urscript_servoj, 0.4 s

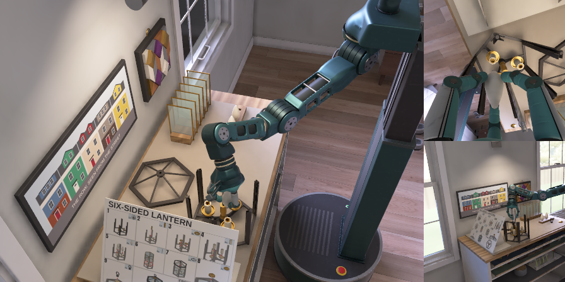R joints -53 69 45 38 -104 112, 391 506 1051, 2 -5 -100, 69 -72 5, 30, tips 0 -23 152, 19 11 152, -22 13 152. Torso joints 672. Base. Camera 174 1265 2116, 23 -66 -71, -95 -30 -3
servoj([-0.9201, 1.1968, 0.7771, 0.6637, -1.8112, 1.9469])
rq_move(203)
set_thumb([0.000, -0.023, 0.152])
set_index([0.019, 0.011, 0.152])
set_middle([-0.022, 0.013, 0.152])
set_torso([0.672])
set_base([0.000, 0.000, 0.0000])

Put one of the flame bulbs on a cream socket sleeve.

servoj([-0.9185, 1.1523, 0.7455, 0.6551, -1.7542, 1.8970])
rq_move(229)
set_thumb([0.000, -0.017, 0.150])
set_index([0.011, 0.008, 0.149])
set_middle([-0.013, 0.010, 0.149])
set_base([0.000, 0.000, 0.0002])
